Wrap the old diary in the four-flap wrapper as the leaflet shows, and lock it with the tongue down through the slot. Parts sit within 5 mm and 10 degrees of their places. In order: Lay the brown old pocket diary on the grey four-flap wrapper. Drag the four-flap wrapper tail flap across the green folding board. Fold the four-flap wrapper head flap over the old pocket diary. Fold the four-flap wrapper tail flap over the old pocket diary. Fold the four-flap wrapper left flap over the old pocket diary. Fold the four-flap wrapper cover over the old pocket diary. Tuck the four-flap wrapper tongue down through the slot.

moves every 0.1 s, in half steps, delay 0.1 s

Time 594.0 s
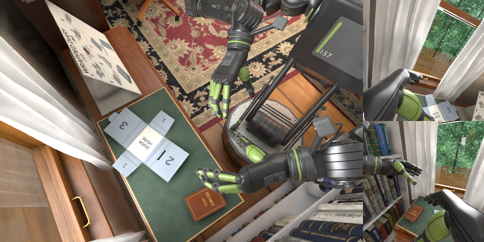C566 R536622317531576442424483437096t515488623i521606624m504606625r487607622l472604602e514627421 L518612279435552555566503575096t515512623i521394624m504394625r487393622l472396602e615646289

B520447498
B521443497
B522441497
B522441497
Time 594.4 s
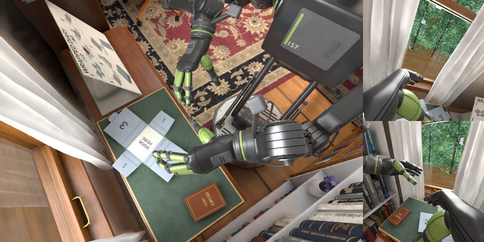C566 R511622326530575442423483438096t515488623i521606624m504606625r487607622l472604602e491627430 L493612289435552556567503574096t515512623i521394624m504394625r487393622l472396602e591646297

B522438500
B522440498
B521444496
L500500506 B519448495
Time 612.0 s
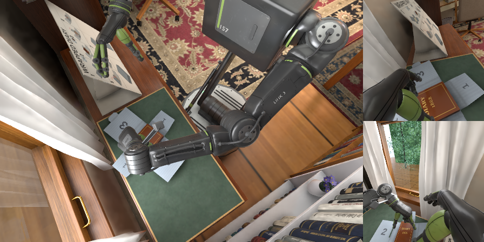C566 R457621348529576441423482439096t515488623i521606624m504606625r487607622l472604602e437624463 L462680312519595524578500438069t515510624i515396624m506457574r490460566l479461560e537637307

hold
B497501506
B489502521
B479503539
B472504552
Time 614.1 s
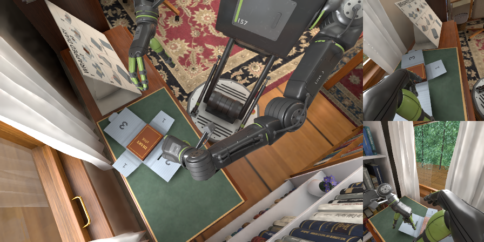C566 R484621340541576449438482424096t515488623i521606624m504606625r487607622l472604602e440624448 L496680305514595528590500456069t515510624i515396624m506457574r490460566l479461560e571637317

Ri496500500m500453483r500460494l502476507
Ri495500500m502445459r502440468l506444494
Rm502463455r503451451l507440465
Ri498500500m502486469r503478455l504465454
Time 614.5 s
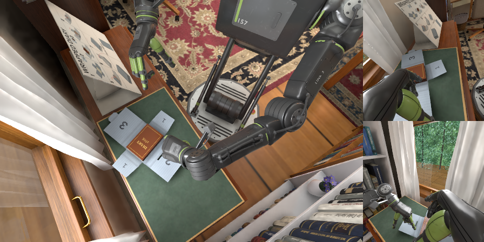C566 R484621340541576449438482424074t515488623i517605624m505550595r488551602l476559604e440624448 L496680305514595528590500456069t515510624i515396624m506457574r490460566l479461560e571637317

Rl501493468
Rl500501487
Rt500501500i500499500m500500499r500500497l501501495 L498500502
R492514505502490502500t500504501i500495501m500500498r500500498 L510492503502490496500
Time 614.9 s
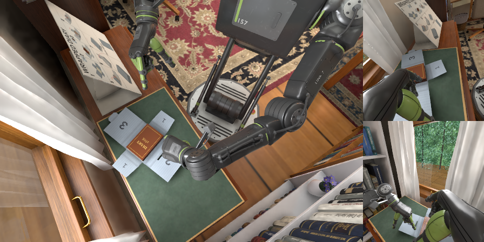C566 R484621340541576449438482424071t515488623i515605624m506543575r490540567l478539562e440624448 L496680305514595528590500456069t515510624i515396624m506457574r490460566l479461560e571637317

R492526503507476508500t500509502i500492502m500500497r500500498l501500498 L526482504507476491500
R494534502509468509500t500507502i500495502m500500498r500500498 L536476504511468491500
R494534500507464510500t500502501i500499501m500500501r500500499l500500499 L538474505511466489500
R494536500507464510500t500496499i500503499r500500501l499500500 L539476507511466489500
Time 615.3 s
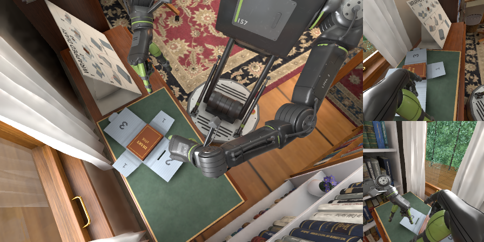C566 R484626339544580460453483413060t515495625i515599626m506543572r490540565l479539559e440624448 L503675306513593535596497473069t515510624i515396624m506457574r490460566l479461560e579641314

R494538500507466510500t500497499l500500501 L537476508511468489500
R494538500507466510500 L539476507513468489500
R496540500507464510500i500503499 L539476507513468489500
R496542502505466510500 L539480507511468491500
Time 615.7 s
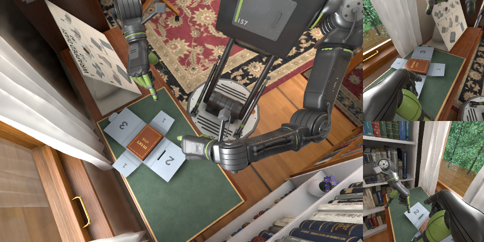C566 R483633338546585476478484404063t515492624i515597626m506543574r490540566l479539560e440626445 L512669307510588545599490498069t515510624i515396624m506457574r490460566l479461560e592645311

R496544502505466510500 L539480507511468491500
R496544500505466510500 L541482507513468491500
R496544500505468510500 L541484507513470491500
R498546500505468508500 L539484507513472491500
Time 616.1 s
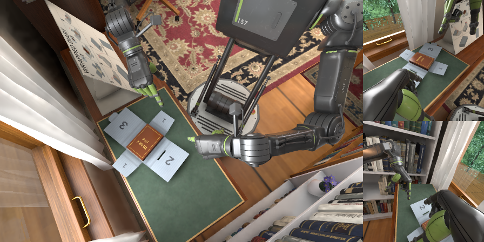C566 R483642338544589490504487401063t515492624i515598626m506543574r490540566l479539560e440630440 L521665309503584555596483521069t515510624i515396624m506457574r490460566l479461560e603647310

R498548500503466508500 L539486507511472491500
R496548500501466510500 L537488508512472493500
R496548500501466512500 L535490508512476493500
R498548500501464512500 L533492508510478493500
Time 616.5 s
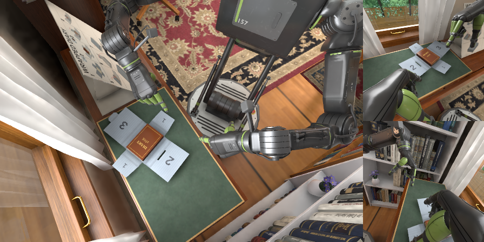C566 R482651337538593502530490405063t515492624i515598626m506543574r490540566l479539560e441635434 L529661310495579561589475539069t515510624i515396624m506457574r490460566l479461560e614649311

R498548500499464512500 L532492506510478495500
R500548500499466512500 L530494506512478495500
R500550500499466512500 L531492508512478495500
R498552500497464512500 L535494510512476495500
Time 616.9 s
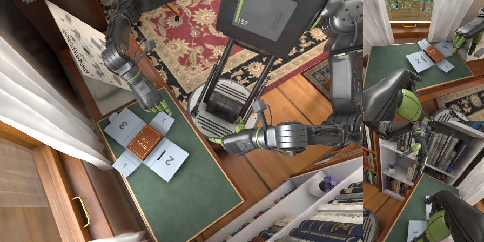C566 R482662337527596510554494416063t515492624i515598626m506543574r490540566l479539560e443639427 L536659311487574566580469552069t515510624i515396624m506457574r490460566l479461560e622649312

R498556500497466512500 L537492508512474495500
R500558500497470512500 L539494507512472493500
R500556502497474510500 L539494509514470493500
R498554502498480506500 L539494509514468495500e592482528
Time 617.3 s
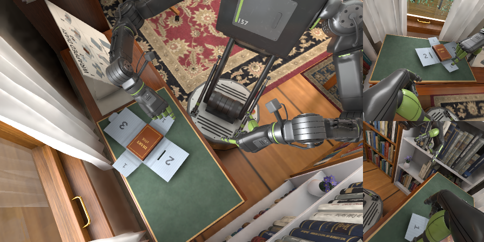C566 R482674336515598513573498432063t515492624i515598626m506543574r490540566l479539560e445642421 L545657312475569568566461564069t515510624i515396624m506457574r490460566l479461560e633649314

R498552502500488504500 L541494509514468497500
R498548502 L541494509516468497500
R500542502 L539496511516468495500
R500530502498500500500 L537496512516468495500
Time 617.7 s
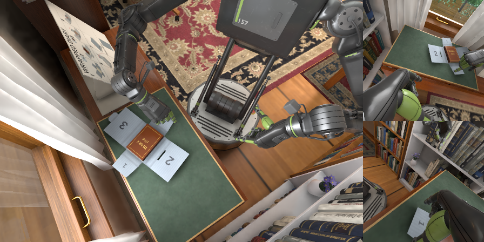C566 R482684336511598514578500438063t515492624i515598626m506543574r490540566l479539560e447646419 L554655314459563566547452574069t515510624i515396624m506457574r490460566l479461560e646646318

R498516502 L537498512516468497500
L535500512516468499500
L533500510516468499500
L521500509512478497500
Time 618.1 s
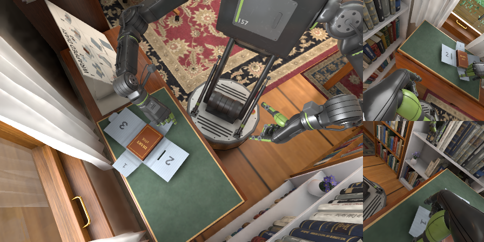C566 R482686336511599513578500438063t515492624i515598626m506543574r490540566l479539560e448647419 L562654315444556561527443578069t515510624i515396624m506457574r490460566l479461560e659641324

hold
R496504502
hold
hold
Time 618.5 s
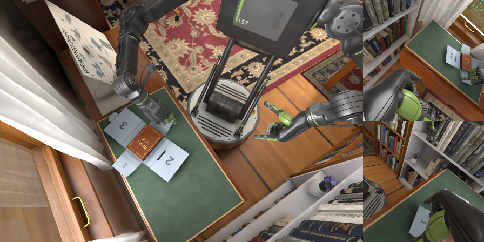C566 R482687336511599513578500438063t515492624i515598626m506543574r490540566l479539560e448647419 L564654316441555559521440577069t515510624i515396624m506457574r490460566l479461560e664638327

L494502504502500500500
hold
R496506504
R494508504
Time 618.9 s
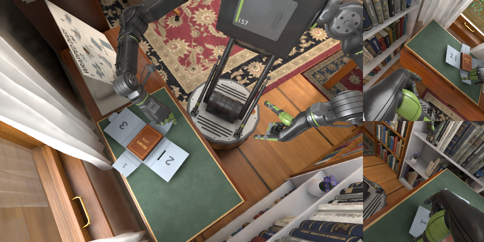C566 R482687336511599513578500438063t515492624i515598626m506543574r490540566l479539560e448647419 L565654316441555559521440577069t515510624i515396624m506457574r490460566l479461560e664637327

R496506504
hold
L492502503
hold
R498506498500498500500
R498512494500494500500
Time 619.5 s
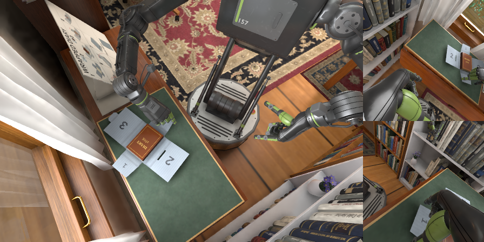C566 R481687337511599513578500438063t515492624i515598626m506543574r490540566l479539560e448647420 L565654316441555559521440577069t515510624i515396624m506457574r490460566l479461560e664638327

R498516494
R498516498
R498516500
R498516502
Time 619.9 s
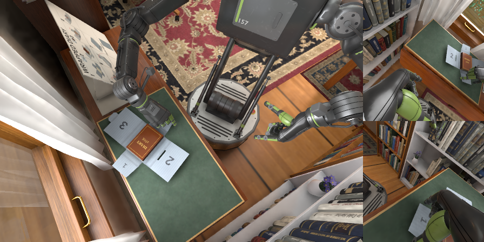C566 R481690335510599513580500440063t515492624i515598626m506543574r490540566l479539560e449648418 L565654315441555559521440577069t515510624i515396624m506457574r490460566l479461560e664638327

hold
R498506502
hold
hold
Rt500502500
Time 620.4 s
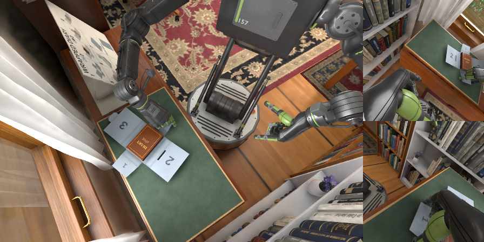C566 R481691335510599513580500440063t515492624i515598626m506543574r490540566l479539560e449649418 L565654316441555559521440577069t515510624i515396624m506457574r490460566l479461560e664638327

Rt500513500i500493499
Rt500513500
Rt500511500i500492499
Rt499501500
Rt500503500
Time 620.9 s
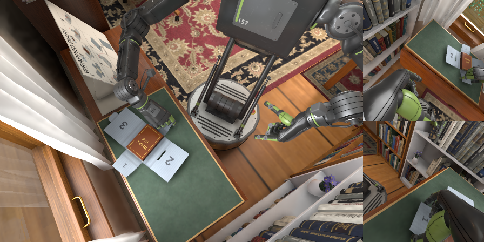C566 R481691335510599513580500439048t516504624i516591625m506543574r490540566l479539560e449649418 L565654316441555559521440577069t515510624i515396624m506457574r490460566l479461560e664638327

Rt500508500i500493501m500500498r500500498l500500498
Rt500513500i500489501m500500497r500500497l500500497
Ri500488501m500500497l501500497
Rt500512500i500487500m500500497r500500497l501500497
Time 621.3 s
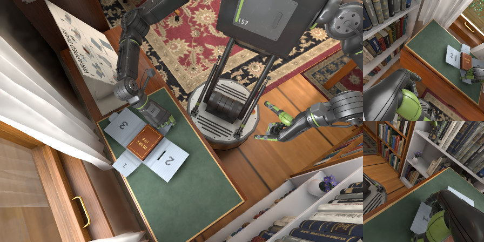C566 R481691335510599513580500439046t515506624i515590626m506543572r490540564l479539558e449649418 L565654316441555559521440577069t515510624i515396624m506457574r490460566l479461560e664638327

Rm500500497r500500497
Rm500500497l500500498
Rt500512500i501489500m500500497r500500497l500500498
hold
R502504500m500500497r500501497l500501498
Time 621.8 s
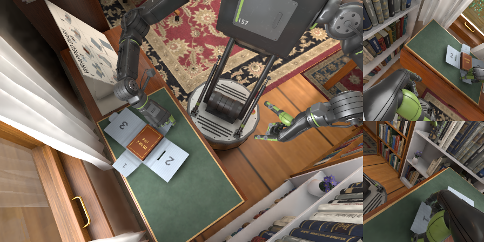C566 R481691335510599513580500439045t516506624i515589625m506544567r491540559l479539554e449649418 L565654316441555559521440577069t515510624i515396624m506457574r490460566l479461560e664638327

R510502495500506500500
R521502489500512500500
R533504482500518500500m500501498r499501499l500501499
R544504475500526500500t500512499i500491500e512506467
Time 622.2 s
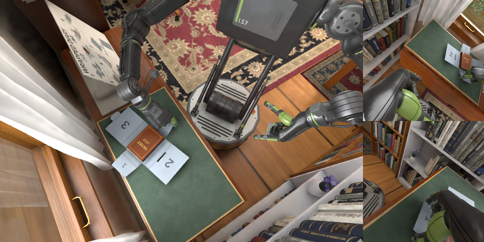C566 R484691333511599513576500435042t516508624i516586625m506544564r491541557l479540552e450650418 L565654316441555559521440577069t515510624i515396624m506457574r490460566l479461560e664638327

R554504468500532500500t500509500i500494501r499501499l500501499
R558504464500534500500t499507500i500497501r500502500
R556504464500532500500t499505500i500498500m500500502r500501501l500500501
R554504464500532500500t499505500m500500504r500500503l501499502
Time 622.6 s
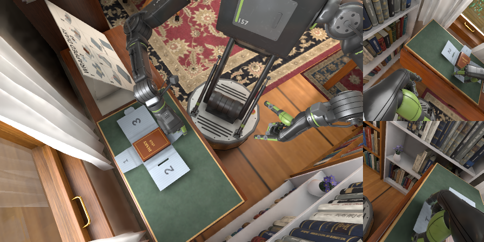C566 R496691326514599510558500418043t516508624i515586626m506545563r490542557l478541551e452652415 L565654316441555559521440577069t515510624i515396624m506457574r490460566l479461560e664638327

R552504462500532500500t500508500i501495500r500499502
R552502462500532500500t500507500i501496501m500500501
R549502461500532500500t500505500i501498501m500500501l500500501
R551502458500532500500t499504500i500498500m500499501r500500501
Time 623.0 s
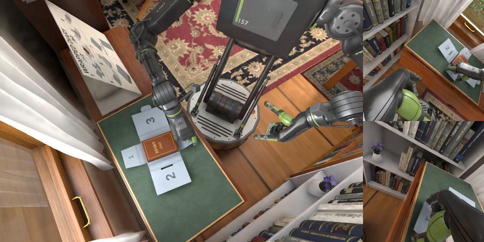C566 R508691317517598506536500407043t515508624i515587625m506544566r490542559l479540553e457655409 L565654316441555559521440577069t515510624i515396624m506457574r490460566l479461560e664638327

R551502456500534502500t499506500i500495500m500499502r500500502l500500502
R547502459498532502500t500510500i501492500m500500499r499500500l501500500
R540502465498528500500t501508500i501493501m500501498r500501498l500500498
R528502474500520500500t501506500i500495501
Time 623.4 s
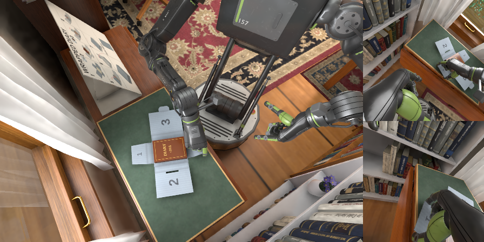C566 R519691307517598502513499401042t515509624i516587625m506544567r490542560l479540554e465660399 L565654315441555559521440577069t515510624i515396624m506457574r490460566l479461560e664638327

R519502485500514500500t501504500i500496500r500500499l500500499
R508502493500508500500t501505500i500495500m500500501r500499501l501500501
R502502500t500510500i500490500m500499500r500499500l501500500
Ri500492500m500500498r500501499l500501499
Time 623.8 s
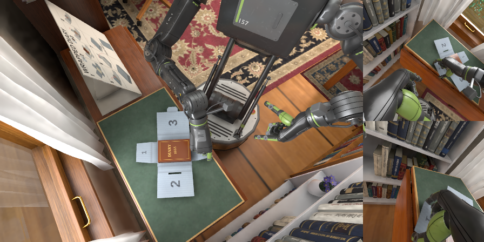C566 R523691303518598501504500400042t515508624i515587625m506544566r490542559l479540553e471662395 L565654316441555559521440577069t515510624i515396624m506457574r490460566l479461560e664638327

Rt500508500i500494500r500501498
Rt500505500i500496501m500500499r500501499
Rt500504500i500498501m500500502r500499501l501499501
R496504502t500503500i500498500m500499503r500499502l501499502
R494504500t501506500i501494500m500500503r500499503l501499502
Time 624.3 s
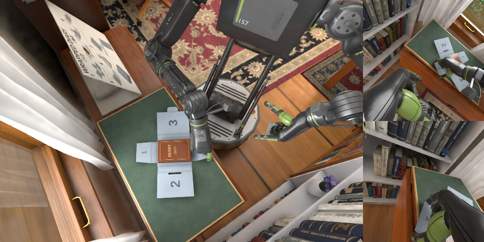C566 R523691303517598500504500400042t515509624i515588626m506544565r490542558l478541552e471662395 L565654316441555559521440577069t515510624i515396624m506457574r490460566l479461560e664638327

Rt501511500i501489500m500500501r500500501
Rm500501498r500501498l500501499
Rt500509499i500492500m500500497l500501498
Rt500507500i500495500m500500497
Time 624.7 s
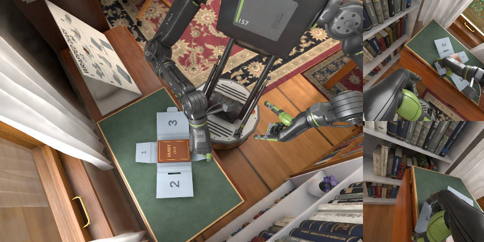C566 R523691303517598500504500400041t516509625i516586625m506544567r490542559l479540554e471661395 L565654316441555559521440577069t515510624i515396624m506457574r490460566l479461560e664638327

Rt500505500i500497500m500500499
Rm500500501r500500501l500500501 Lt514494502i501494498m500500505r500500501
Rm500500502 Lt545465497i504482492m499492528r500500515l500501503
Lt558435481i508469481m497452550r498480544l497495526
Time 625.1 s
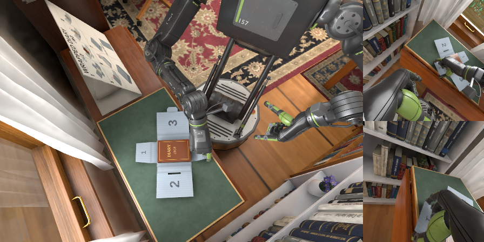C566 R523691303517598500504500400042t516509624i516587625m506544565r490542558l479541553e471661395 L565654316441555559521440577069t519509624i515395624m506457576r490460566l479461560e664638327

Lt539415461i509471479m498407532r493431549l488464544
Lt500421454i508477479m499407500r493400515l478427526
Lt479449470i504488488m500444480r496424489l483426497
Lt482478487m501482487l494459486
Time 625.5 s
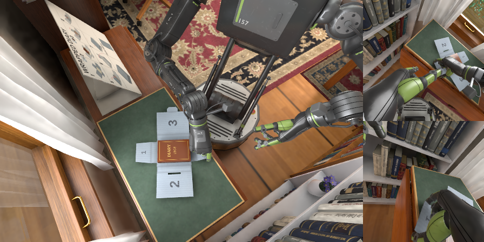C566 R523691303517598500504500400042t516509624i516587625m506544566r490542559l478541553e471661395 L565654316441555559521440577039t578420588i525363604m504370621r484394621l463425606e663638327

Lt491495500i501501501m501503502r500495495l499491493
Lt494506509i502508508m500547519r501521512l500505504
Lt490513515i503516513m500594499r504574511l507537514
Lt481518515i502525516m501593457r507597472l517572495
